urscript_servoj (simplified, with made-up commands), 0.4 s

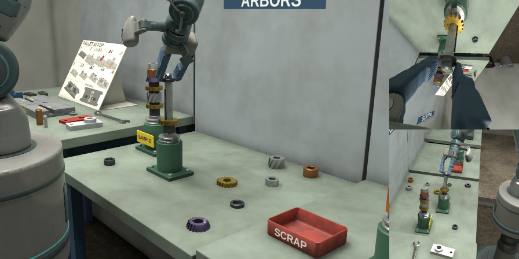R joints 1 19 117 51 57 -116, 493 150 293, 1 65 -76, -99 12 10, 34. Torso joints 193. Base. Camera -21 -1020 473, 45 85 -26, 88 -47 0
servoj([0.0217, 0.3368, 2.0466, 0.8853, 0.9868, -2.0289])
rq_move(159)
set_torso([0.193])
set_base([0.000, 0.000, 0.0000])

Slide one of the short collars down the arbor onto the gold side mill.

servoj([0.0198, 0.3770, 2.0703, 0.9178, 0.9416, -2.0881])
rq_move(255)
set_base([0.000, 0.000, -0.0001])
